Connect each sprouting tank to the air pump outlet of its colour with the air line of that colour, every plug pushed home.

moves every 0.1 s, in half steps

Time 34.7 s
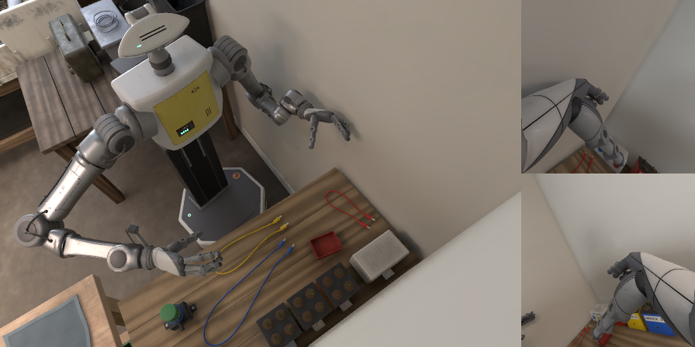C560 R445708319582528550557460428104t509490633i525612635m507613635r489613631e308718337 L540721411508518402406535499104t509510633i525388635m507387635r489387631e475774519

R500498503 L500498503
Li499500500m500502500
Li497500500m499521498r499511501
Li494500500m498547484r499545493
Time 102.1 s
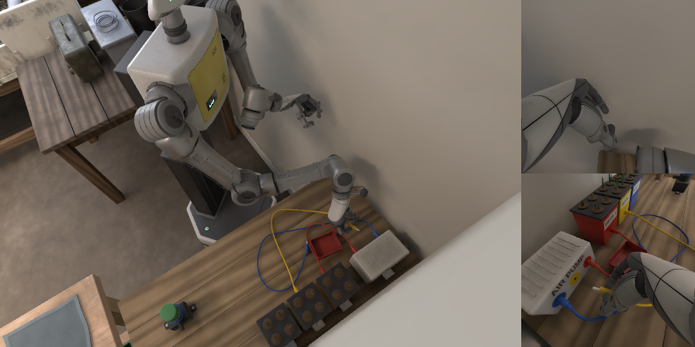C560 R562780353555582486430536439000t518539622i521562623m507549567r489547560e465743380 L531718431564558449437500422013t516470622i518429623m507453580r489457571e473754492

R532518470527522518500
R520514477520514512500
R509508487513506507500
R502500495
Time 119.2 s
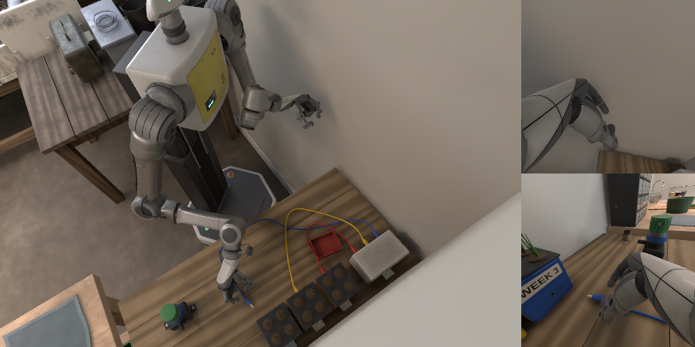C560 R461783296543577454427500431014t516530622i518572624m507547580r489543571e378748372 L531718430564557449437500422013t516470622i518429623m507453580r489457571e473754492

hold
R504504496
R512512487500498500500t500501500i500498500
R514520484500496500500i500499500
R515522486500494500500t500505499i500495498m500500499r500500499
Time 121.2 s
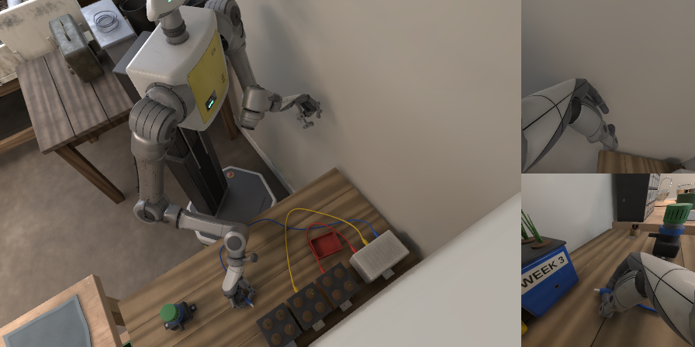C560 R465789292545578456430500429000t518538621i519563622m507547576r489543568e381749368 L531718430564557449437500422013t516470622i518429623m507453580r489457571e473754492

R508476507512506487500t500504499m500500497r500500497
R518476509520512478500t500504499m500500497r500500497
R530478507528518470500t500505499i500494498m500500497r500501497
R541480506532520466500e547516505
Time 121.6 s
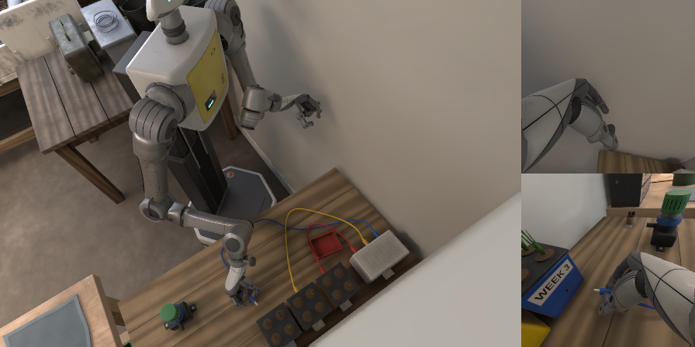C560 R470785293555575464425524438001t518538622i519563623m507547572r489544564e385751370 L531718430564557449437500422013t516470622i518429623m507453580r489457571e473754492

R543484501530520467500t500506498m500500497r500501497e548512498
R539486494526516471500t501508497i502492497m500500497
R530492489519512479500t501510497i502491496m500501497r500501498
R521498487512508485500t501511496i502490495
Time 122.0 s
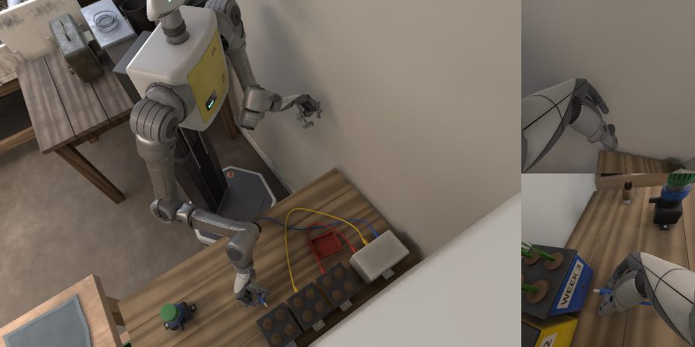C560 R478783292565570470426548452000t518539622i520563623m507547569r489545561e395753370 L531718430564557449437500422013t516470622i518429623m507453580r489457571e473754492

R512500492t500506498i500494497m500501499r500501499
Rt500505498i500495497m500501499r500501499
R498496501500500500500t500505498
Rt500506498i501495498
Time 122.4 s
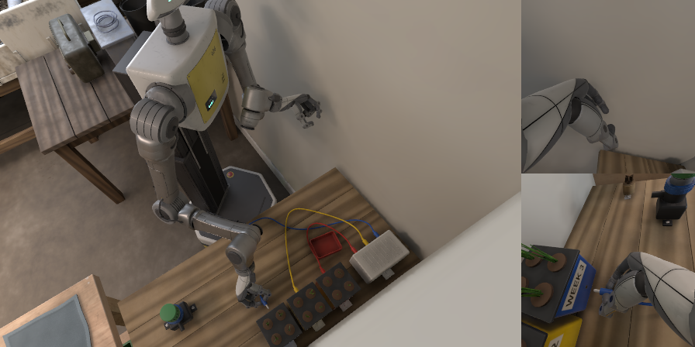C560 R479783291566569470427550454001t518538622i519563623m507549567r489546560e396753369 L531718430564557449437500422013t516470622i518429623m507453580r489457571e473754492

Rt500506498
R499498503
hold
hold
R503498496500504500500t501510497i502490496m500500501
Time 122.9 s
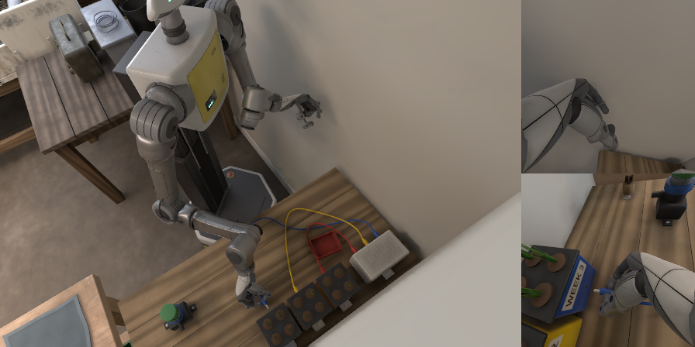C560 R479783291566569470427550454001t518538622i519563623m507549567r489546560e397753369 L531718430564557449437500422013t516470622i518429623m507453580r489457571e473754492

R506500490501508502500t501513496i502487494
R509500487501508502500t501513496
R509498487500508500500t501513495
R506496490500506500500t501513495i502487494m500500499
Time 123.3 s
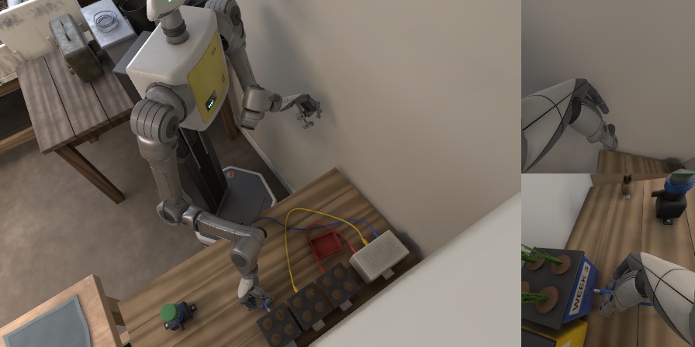C560 R481783288564569467424550458000t518539622i519562623m507549568r489546560e401753368 L531718430564558449437500422013t516470622i518429623m507453580r489457571e473754492

R502498495t501513495
R504496494t501513495
R505496493t501513495
R506498490t501513495
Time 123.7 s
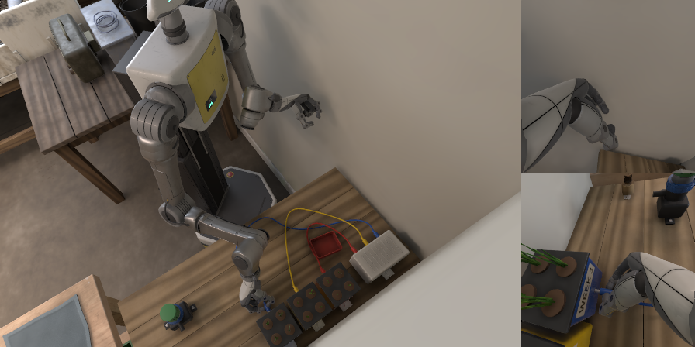C560 R482783286563570467424550459000t518539622i519562623m507549567r489546560e403753367 L531718430564557449437500422013t516470622i518429623m507453580r489457571e473754492

R506498490t501515494i503486492
R509498487t502518493i504483491
R512498483t502521491i504480488
R512498483t503523490i505478487e510496479
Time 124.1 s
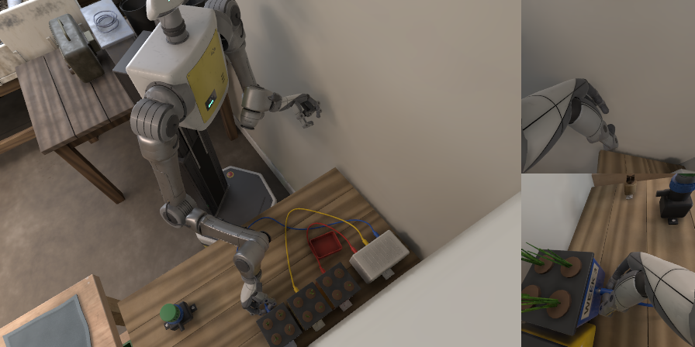C560 R483783284563570467424550459000t518539622i519562623m507549567r489546560e405753365 L531718431564557449437500422013t516470622i518429623m507453580r489457571e473754492

R513498482t503526488i505476485
R513498482t504529486i506474484
Rt504529486
Rt504529486
Rt504529486
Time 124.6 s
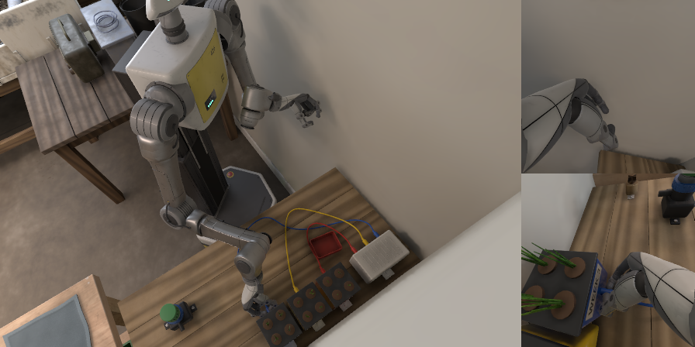C560 R484783283563570467424550459000t518539622i519562622m507549567r489546560e405753363 L531718431564557449437500422013t516470622i518429623m507453580r489457571e473754492

R508498489t503527487i505476485
R504496496t502522491i504480489
R503496501t502515494i503485493
R501496502t501505498i501495498
R503496501t500499500i499500500
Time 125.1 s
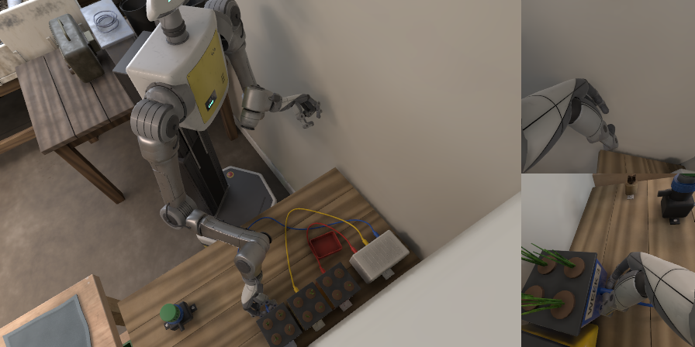C560 R484783283563570466424550459000t518539622i520562623m507549567r489546560e405753364 L531718430564557449437500422013t516470622i518429623m507453580r489457571e473754491

Ri499500500
Rt500499500i500500499
Rt500499500
Rt500497500i500502500
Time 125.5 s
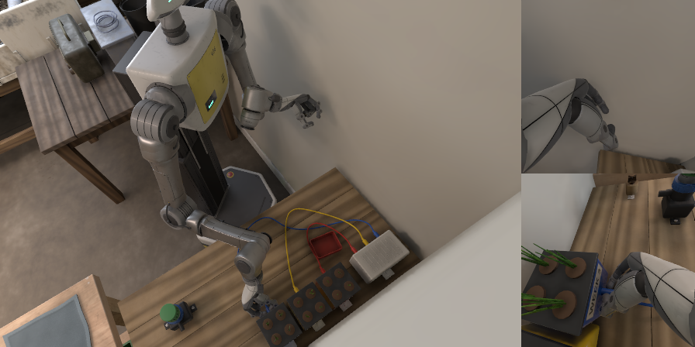C560 R484783283563570466424550459003t518538622i519565623m507549567r489546560e405753364 L531718430564557449437500422013t516470622i518429623m507453580r489457571e473755492

Rt500497500i500502500
hold
hold
R496496506t500499500i499501500
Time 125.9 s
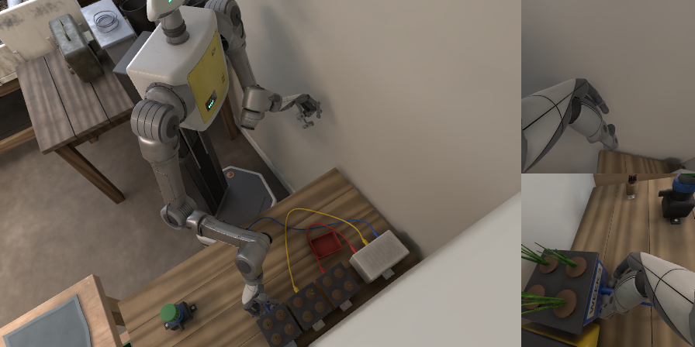C560 R484783283563570467424550459007t517535622i519567623m507549567r489546560e405753364 L531718430564557449437500422013t516470622i518429623m507453580r489457571e473755492

R485482523t499495500i498506500m500499505r500498505
R472462546498500501500t499491500i498511500m500499506r500497507
R460438567492502502500t498488500i498512500m500501508r500498508e462504540
R452422578485506501500t498488501i499510501m500500507r500499506e459504548
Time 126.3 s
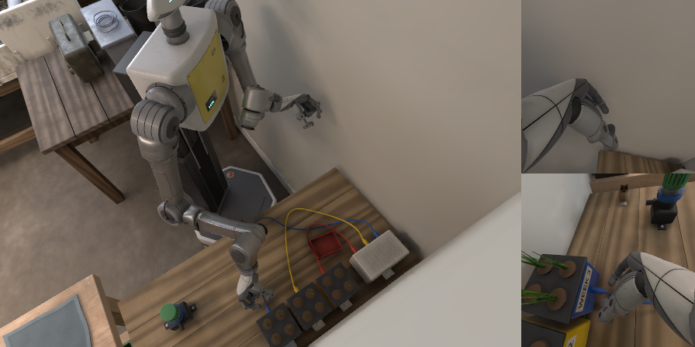C560 R479776291563569465423548458019t516527622i517577623m507548573r489543567e400754369 L531718430564557449437500422013t516470622i518429623m507453580r489457571e473754492

R451412581479508502500i499506501m500500506e463504550
R455410574477510503500m500499504r500500502e473504545
R464414561477510503500e483502533
R473424548479508502500r500500501e491502522
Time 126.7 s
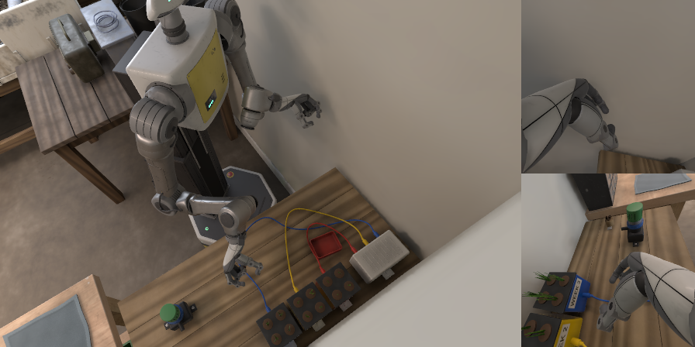C560 R471760304559565452420541456030t514519623i516583624m507547579r489543571e394754379 L531718430564557449437500422013t516470622i518429623m507453580r489457571e473754492

R482440531483506502500e498502510
R491456518489504501500e504502500
R496476509493502499500
hold
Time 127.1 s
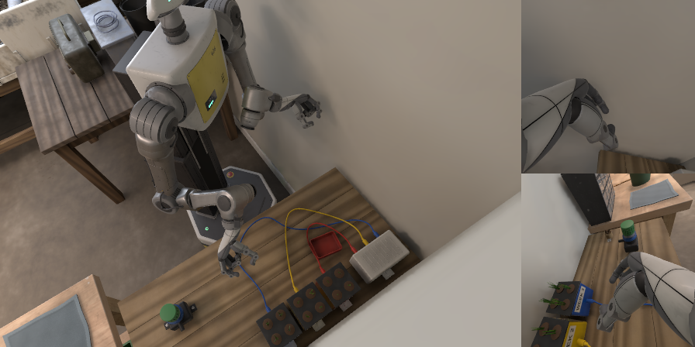C560 R467748310557559443418536455030t514519623i516583624m507547580r489543571e393754380 L531718430564557449437500422013t516470622i518429623m507453580r489457571e473754492

hold
hold
hold
hold
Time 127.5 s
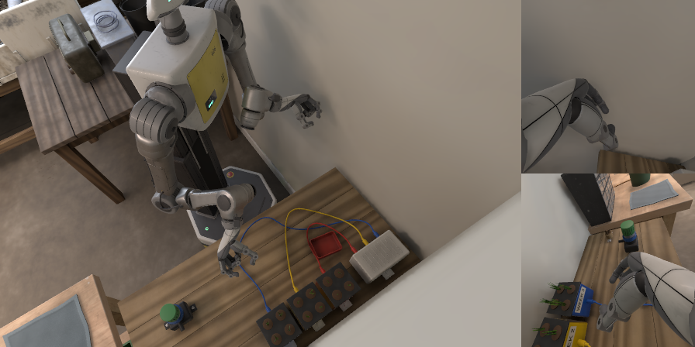C560 R467748310557559443418536455030t514519623i516583624m507547580r489543571e393754380 L531718430564557449437500422013t516470622i518429623m507453580r489457571e473754492

hold
hold
hold
hold
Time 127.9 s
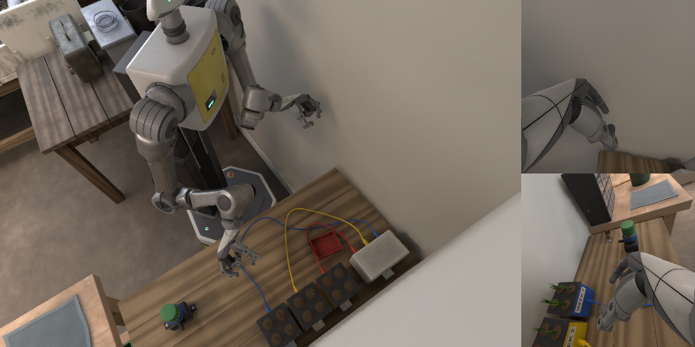C560 R467748310557559443418536455030t514519623i516583624m507547580r489543571e393754380 L531718430564557449437500422013t516470622i518429623m507453580r489457571e473754492

done
